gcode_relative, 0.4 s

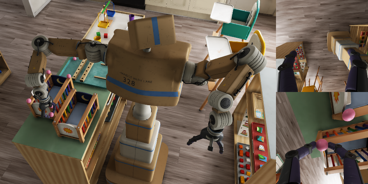R 235 -525 224, 0 0 -100, -97 24 0, 25, tips 0 -21 145, 0 21 146. L 323 373 456, 0 0 -100, 0 -100 0, 126, tips 0 75 146, 0 -74 147. Base. Camera 916 183 1439, -63 -15 -76, -27 96 4

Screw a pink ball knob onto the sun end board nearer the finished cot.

T1 G91 G1 X5.9 Y6.6 Z4.2 A0.1 B0.1 C21.9 S10.2
T2 G91 G1 X0.7 Y-0.3 Z-0.2
